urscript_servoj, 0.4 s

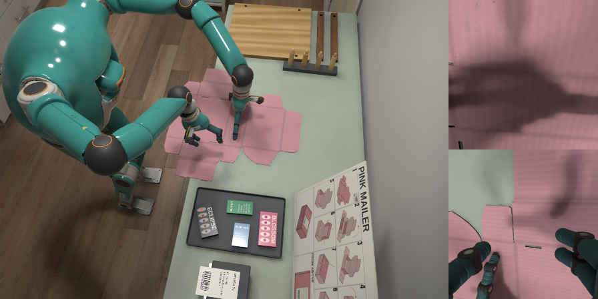R joints 115 63 -96 116 -101 66 83, 504 -137 81, 28 1 -96, -96 1 -28, 69, tips 0 -44 145, 12 42 147, -12 42 147. L joints 115 26 -109 56 -64 68 -43, 588 37 -3, -5 2 -100, -1 -100 -2, 126, tips 0 104 125, 12 -103 128, -12 -101 130. Torso joints 423. Base. Camera 692 -752 1095, -11 50 -86, 99 16 -3
servoj([2.0120, 1.0966, -1.6797, 2.0254, -1.7666, 1.1590, 1.4406]) # right
rq_move(115) # right
set_thumb([0.000, -0.044, 0.145]) # right
set_index([0.012, 0.042, 0.147]) # right
set_middle([-0.012, 0.042, 0.147]) # right
servoj([1.9991, 0.4557, -1.8963, 0.9832, -1.1125, 1.1870, -0.7573]) # left
rq_move(0) # left
set_thumb([0.000, 0.104, 0.125]) # left
set_index([0.012, -0.103, 0.128]) # left
set_middle([-0.012, -0.101, 0.130]) # left
set_torso([0.423])
set_base([0.000, 0.000, 0.0000])

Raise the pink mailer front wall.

servoj([2.0102, 1.1032, -1.6794, 2.0399, -1.7735, 1.1555, 1.4331]) # right
rq_move(114) # right
set_index([0.012, 0.043, 0.147]) # right
set_middle([-0.012, 0.043, 0.147]) # right
servoj([1.9862, 0.4599, -1.8947, 0.9919, -1.0901, 1.2158, -0.7396]) # left
set_thumb([0.000, 0.101, 0.126]) # left
set_index([0.012, -0.102, 0.129]) # left
set_middle([-0.012, -0.101, 0.129]) # left
set_base([0.000, 0.000, -0.0001])
